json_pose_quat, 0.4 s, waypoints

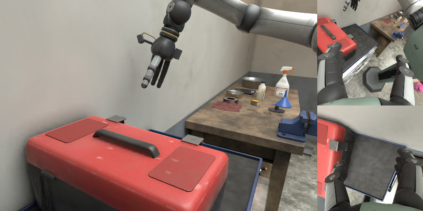R 551 -512 258, 36 -1 -93, -42 -90 -15, 126, tips 0 -73 145, 23 72 147, 0 72 147, -23 72 147. L 433 54 392, -19 -86 -47, -97 11 19, 126, tips 0 76 145, 23 -74 147, 0 -74 147, -23 -74 147. Camera 723 196 403, -26 -92 -30, -96 27 4
{"right": {"position": [0.551, -0.512, 0.258], "rotation": [0.035, -0.957, 0.224, -0.180], "gripper": 0.126, "thumb": [0.000, -0.073, 0.145], "index": [0.023, 0.072, 0.147], "middle": [0.000, 0.072, 0.147], "ring": [-0.023, 0.072, 0.147]}, "left": {"position": [0.433, 0.054, 0.392], "rotation": [0.437, 0.605, -0.606, 0.277], "gripper": 0.126, "thumb": [0.000, 0.076, 0.145], "index": [0.023, -0.074, 0.147], "middle": [0.000, -0.074, 0.147], "ring": [-0.023, -0.074, 0.147]}}

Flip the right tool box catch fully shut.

{"right": {"position": [0.537, -0.510, 0.277], "rotation": [0.031, -0.958, 0.223, -0.180], "thumb": [0.000, -0.075, 0.145], "index": [0.023, 0.073, 0.147], "middle": [0.000, 0.073, 0.147], "ring": [-0.023, 0.073, 0.147]}, "left": {"position": [0.432, 0.054, 0.393], "rotation": [0.436, 0.605, -0.606, 0.278]}}
